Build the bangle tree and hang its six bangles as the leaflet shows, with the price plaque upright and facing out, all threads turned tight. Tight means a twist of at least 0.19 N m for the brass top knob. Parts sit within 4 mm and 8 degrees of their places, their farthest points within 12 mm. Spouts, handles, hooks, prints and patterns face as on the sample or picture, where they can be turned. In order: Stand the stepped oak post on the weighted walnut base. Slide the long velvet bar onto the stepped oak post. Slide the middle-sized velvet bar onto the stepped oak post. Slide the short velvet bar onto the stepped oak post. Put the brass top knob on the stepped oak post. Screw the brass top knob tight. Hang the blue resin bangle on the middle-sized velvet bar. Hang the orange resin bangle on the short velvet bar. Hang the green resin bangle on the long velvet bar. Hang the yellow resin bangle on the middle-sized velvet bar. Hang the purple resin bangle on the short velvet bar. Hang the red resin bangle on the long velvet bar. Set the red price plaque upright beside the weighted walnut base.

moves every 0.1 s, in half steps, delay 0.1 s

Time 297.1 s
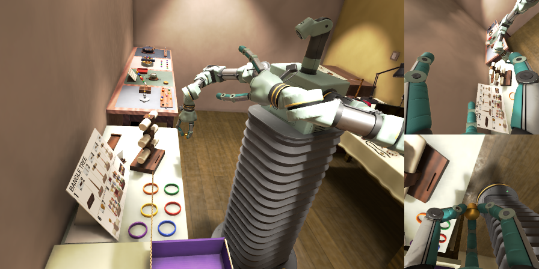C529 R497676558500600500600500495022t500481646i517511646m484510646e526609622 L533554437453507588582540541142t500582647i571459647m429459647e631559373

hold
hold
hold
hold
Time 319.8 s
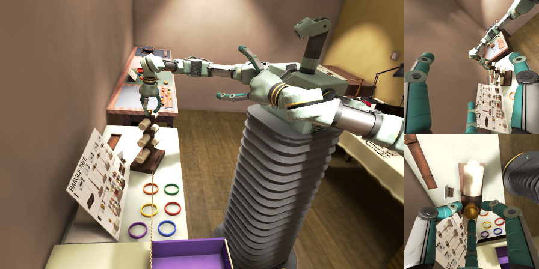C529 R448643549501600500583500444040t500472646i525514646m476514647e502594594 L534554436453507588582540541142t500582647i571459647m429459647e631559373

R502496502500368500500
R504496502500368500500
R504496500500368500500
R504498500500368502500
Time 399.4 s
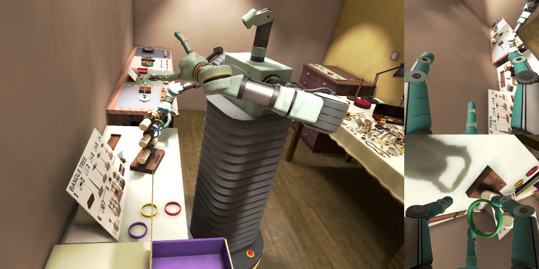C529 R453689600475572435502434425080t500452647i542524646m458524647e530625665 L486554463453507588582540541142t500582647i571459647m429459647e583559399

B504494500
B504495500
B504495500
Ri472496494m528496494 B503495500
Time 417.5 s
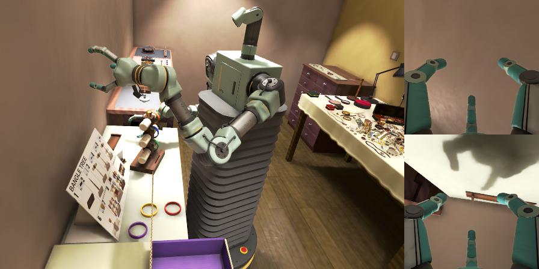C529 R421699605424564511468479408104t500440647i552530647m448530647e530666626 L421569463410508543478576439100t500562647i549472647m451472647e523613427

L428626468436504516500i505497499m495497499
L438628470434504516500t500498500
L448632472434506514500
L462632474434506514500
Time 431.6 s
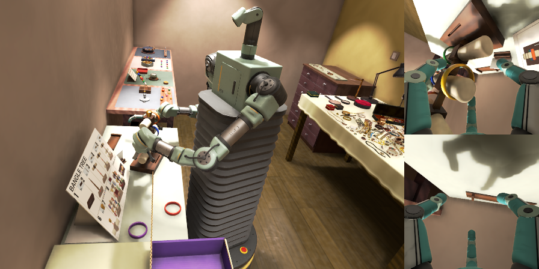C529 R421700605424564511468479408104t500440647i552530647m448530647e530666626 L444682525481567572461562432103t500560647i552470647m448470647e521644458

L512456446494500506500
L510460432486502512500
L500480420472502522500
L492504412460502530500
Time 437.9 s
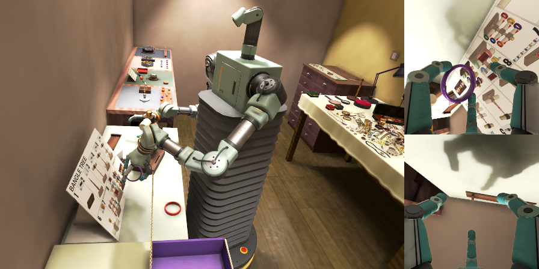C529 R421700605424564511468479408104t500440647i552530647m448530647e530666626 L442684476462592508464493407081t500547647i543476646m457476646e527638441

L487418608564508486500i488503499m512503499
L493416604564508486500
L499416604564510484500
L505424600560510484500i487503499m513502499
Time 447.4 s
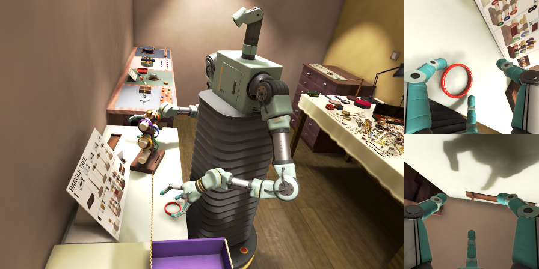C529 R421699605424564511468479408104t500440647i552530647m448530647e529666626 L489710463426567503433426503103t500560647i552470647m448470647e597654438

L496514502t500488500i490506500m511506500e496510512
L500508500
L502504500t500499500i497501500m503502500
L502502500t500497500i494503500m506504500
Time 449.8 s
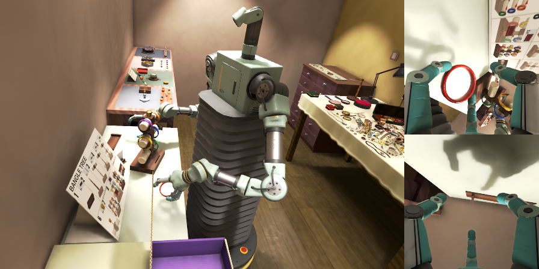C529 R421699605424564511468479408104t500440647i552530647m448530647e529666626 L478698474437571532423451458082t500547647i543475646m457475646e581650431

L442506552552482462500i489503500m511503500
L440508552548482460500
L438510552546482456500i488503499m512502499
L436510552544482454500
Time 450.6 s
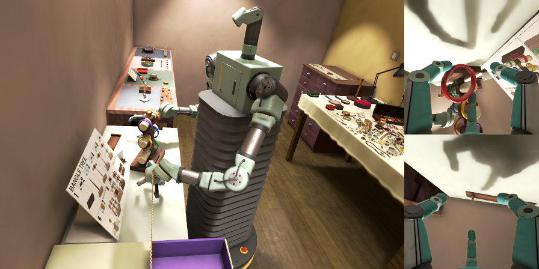C529 R421699605424564511468479408104t500440647i552530647m448530647e530666626 L457702493462569561431523431081t500547647i543476647m457477647e547651440

L436504564526480448500
L444502562520482454500m514502498
L460500556514486464500i485502498
L472498546510490474500
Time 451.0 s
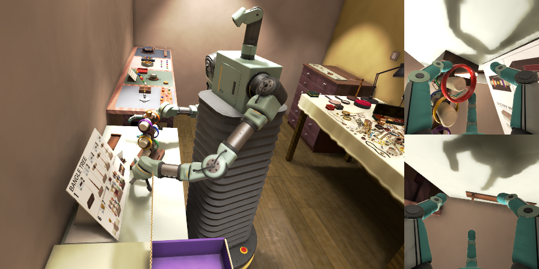C529 R421700605424564511468479408104t500440647i552530647m448530647e530666626 L445703504476567570451554431081t500547647i543476647m457476647e527647452

L486496528
L496496512502498494500i484502498m515501498
L502496502
Lm516501498
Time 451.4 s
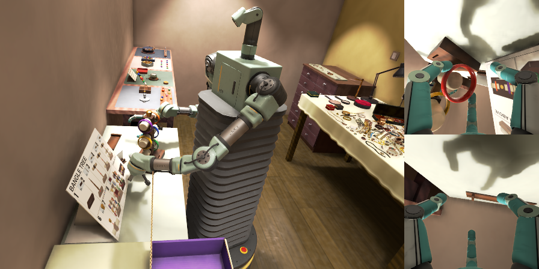C529 R421700605424564511468479408104t500440647i552530647m448530647e530666626 L441703510481567572461562432081t500547647i543476647m457476647e520644459

Li483502498
hold
Lm517502498
Li482502498
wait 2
L508498512500498500500i481502497m518502498
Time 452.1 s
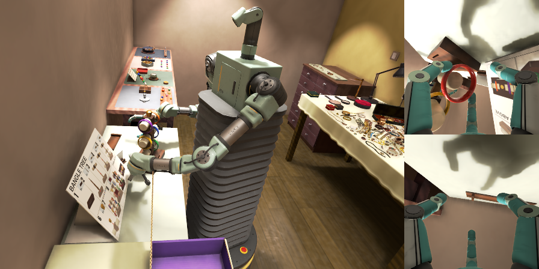C529 R421700605424564511468479408104t500440647i552530647m448530647e530666626 L441703510481567572461562432081t500547647i543476647m457476647e520644459

L510498526
L512498538
L510498540i481502497m519502497
L510498542
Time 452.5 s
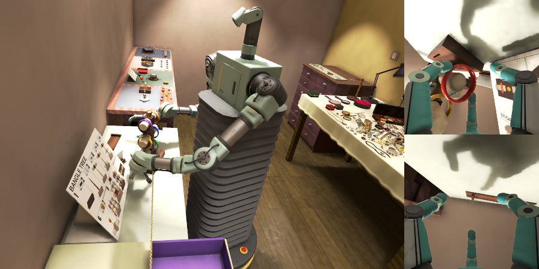C529 R421700605424564511468479408104t500440647i552530647m448530647e530666626 L442704515481567572462562432081t500547647i543476647m457476647e521645459

L510500542i480502497m520502497
L510500542
L508500540
L508502532m521502497
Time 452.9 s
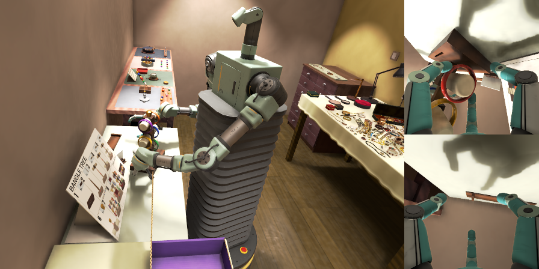C529 R421700605424564511468479408104t500440647i552530647m448530647e530666626 L443704522481567572462562432081t500547647i542476647m457476647e521647462

L506504524i479503497
L506508514
L504508508t500504500i482501498m518500498
L502506502i483500498
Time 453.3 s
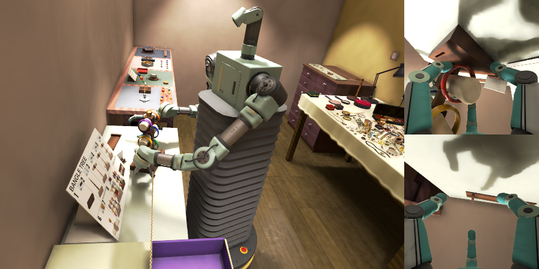C529 R421700605424564511468479408104t500440647i552530647m448530647e530666626 L444705526481567572462562432081t500547647i542476647m457476647e521648464

L502502498t500504500i484500498m517499498
L502500496t500504500i486499498m515499498
L502500496i487499498m514499498
L502500496t500504500i489498499m511499499
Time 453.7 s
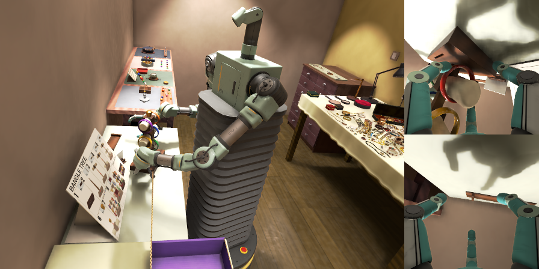C529 R421700605424564511468479408104t500440647i552530647m448530647e530666626 L444707526481567572462562432087t500553647i543473646m457473647e521648465

Li489499499m510499499
L502498496t500504500i492499500m507498499
Li494499500m506498499
Li495499500m505499500
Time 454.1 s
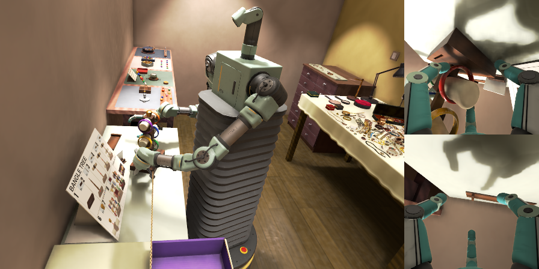C529 R421700605424564511468479408104t500440647i552530647m448530647e530666626 L444707526481567572462562432091t500557647i543471647m457471646e521648465

Li496500500m504499500
Li497500500m503500500
Li498500500m502500500
Li499500500m501500500
Li501500500m500501500
Li502500500m499500500
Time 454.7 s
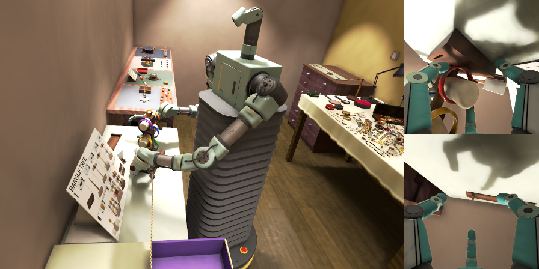C529 R421700605424564511468479408104t500440647i552530647m448530647e530666626 L444707525481567572462562432094t500558647i544470647m456469647e521648465

Li502501500m498501500
Li503501500m497501500
Li504501500m495501500
hold
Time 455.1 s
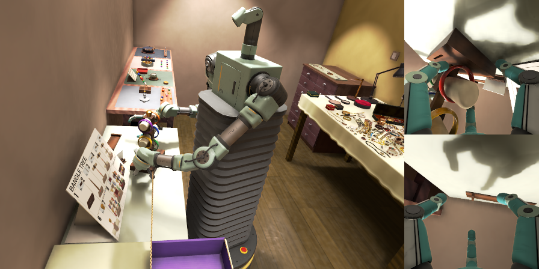C529 R421700605424564511468479408104t500440647i552530647m448530647e530666626 L444707525481567572462562432095t500558647i546471647m454471647e521648465

hold
hold
Lt500502500i503499500m497499500
hold
Lm498499500
Li501499500
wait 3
R498494498498492502500t500510500i493496500m506496500 L504486490
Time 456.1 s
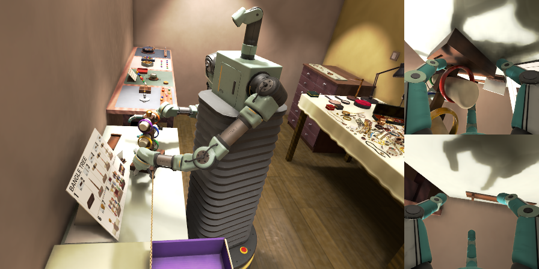C529 R421700605424564511468479408104t500440647i552530647m448530647e530666626 L444707525481567572462562432103t500560647i552470647m448470647e521648465

R490492500494482506500t500514500i490494500m510494500 L508476478
R476486506490468508500t500512500i490494500 L512464464
R462480514488456510500i490494500m510494500 L514458456
R448472520492446512500i490494500m510494500 L518452444500496506500
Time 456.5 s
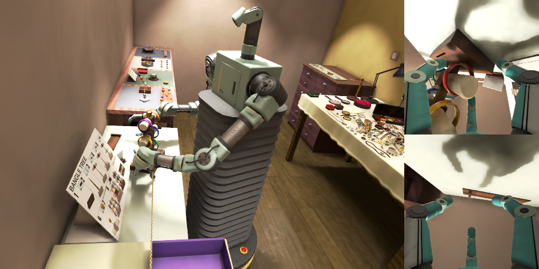C529 R418698605422562500480475405082t500453647i543525647m457525647e528663633 L445703522480567572462562432103t500560647i552470647m448470647e522648462

R440468520498440514500t500506500i490494500m510494500 L522450430500490514500
R438466516506436516500t500511500i489494500m511494500 L535454404498480528500
R440464506512436514500t500512500i489494500m511494500 L545464378496472538500
R448466494520438512500t500512500i489494500m511494500 L559478362494464544500
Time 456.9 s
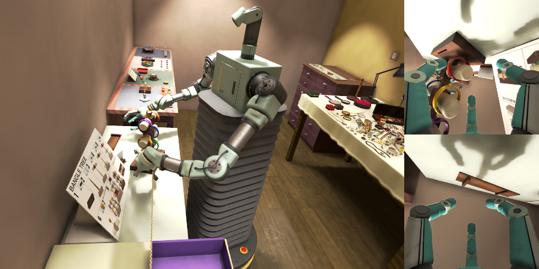C529 R407694607422556471517474405058t500461647i532518647m468518647e515644655 L448696508469565569461557428103t500560647i552470647m448470647e531648450

R454468482528442508500t500513500i490494500m510494500 L563486358490458544500
R464474474534448506500t500511500i495497500m505497500 L565492366486454538500
R470478468536454502500t500506500i496498500m504498500 L561494378482454532500
R478484464536460498500t500502499i496498499m504498499e402420481 L559496392478456524500e626520499
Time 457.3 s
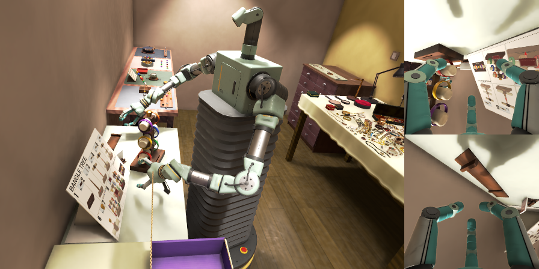C529 R399689603432558456549491413034t500475647i522512647m478513647e492622663 L457693484438558553468543415103t500560647i552470647m448470647e559652437

R484488460538464494500t500501500i499499500m502499500e418440474 L559494402474458516500e612524519
R494492452540466490500e434464470 L559490408472456510500
R500492436542464486500 L563484410464456502500
R504494420546462480500 L564480412456456498500
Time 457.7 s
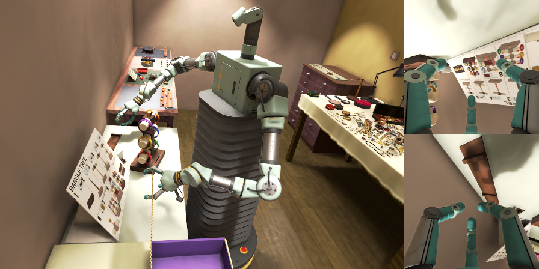C529 R396688596444570457566508425030t500477647i520511647m480511647e478611660 L467692467423558526488527404103t500560647i552470647m448470647e580656438

R509498404548462474500 L564474418448458492500
R511500396550464470500 L562470424444460488500
R515502388548466466500 L556468432444466484500
R519506384548470464500 L550468440448472482500
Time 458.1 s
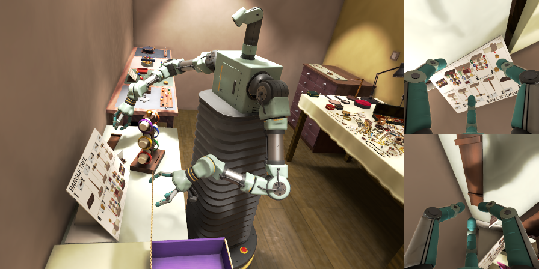C529 R398689581464588469582515445030t500477647i520511647m480511647e467613649 L478688452424564489512497401103t500560647i552470647m448470647e591660446

R527510376548472460500 L540474452458480484500e496518530
R533516368546476458500 L530480462468488488500e496512520
R537518370538480464500 L520490476480494492500e496506512
R539520378526486474500
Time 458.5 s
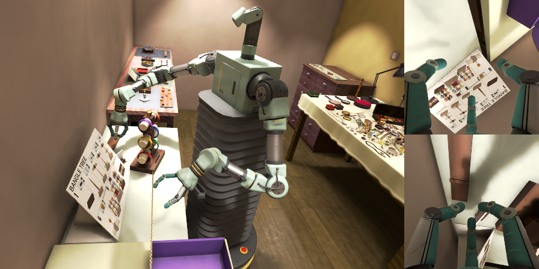C529 R402693560490599491592506462030t500477647i520511647m480511647e452619624 L484684443432564465522472406103t500560647i552470647m448470647e592663451

R537522402516494484500
R530524428
R520516458502500498500
hold
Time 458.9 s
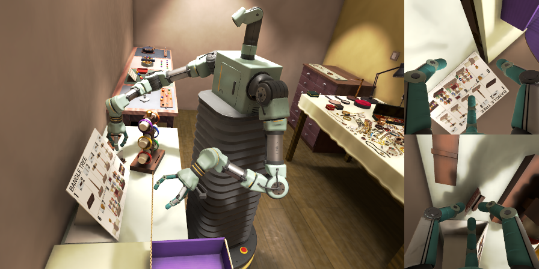C529 R408697543500600500594500466030t500477647i520511647m480511647e447622602 L485684442433564463522470407103t500560647i552470647m448470647e592663452

R504502496
hold
hold
hold
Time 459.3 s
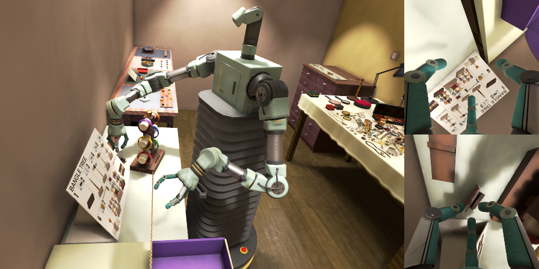C529 R409698542500600500594500467030t500477647i520511647m480511647e447623599 L485684442433564463522470407103t500560647i552470647m448470647e592663452

hold
R502510502
R502524504
R502536502
R502536502
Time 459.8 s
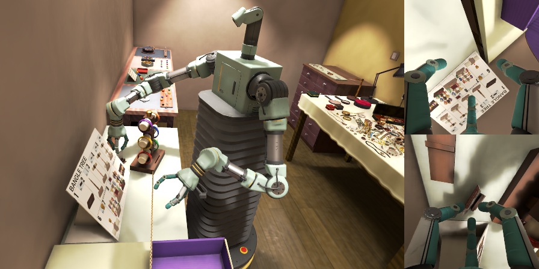C529 R409701542500600500594500467030t500477647i520511647m480511647e447624599 L485684442433564463522470407103t500560647i552470647m448470647e592663452

R502532500
R504528502t500505500i496498500m505497500
R502522500t500506500i495498500
R502518502i495498500m505497500
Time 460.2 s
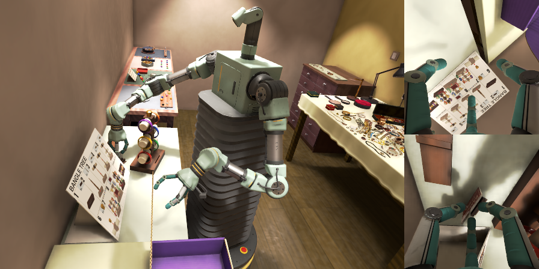C529 R409707542500600500594500467026t500479647i519510647m482510647e449627597 L485684442433564463522470407103t500560647i552470647m448470647e592663452

R502512500t500506500i495497500m506497500
Rt500506500i495497500m505497500
R502500500502500500500t500506500i495497500m506497500
Rt500506500i495497500m506497500
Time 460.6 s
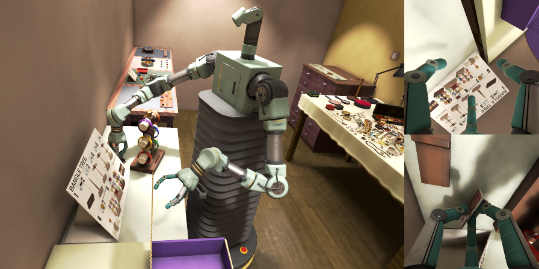C529 R409709542500600500594500467012t500486647i513508647m488507647e449628596 L485684442433564463522470407103t500560647i552470647m448470647e592663452

Rt500506500i495497500m506497500
Rt500501499i494497499m502498499
Ri494496499
Rt500504498i497497498m504497497
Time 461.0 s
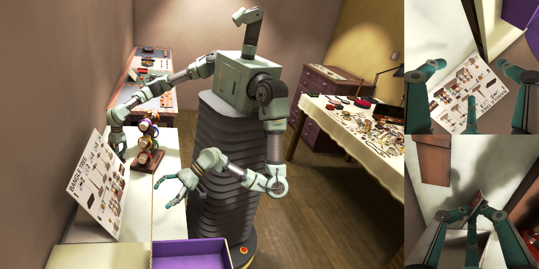C529 R409709542500600501594500467006t500489648i509506648m491506648e449628595 L485684442433564463522470407103t500560647i552470647m448470647e592663452

Rt500515494i488492492m516490491
Rt500524487i478486482m526484481
Rt500529481i470481473m532480472
Rm530480472
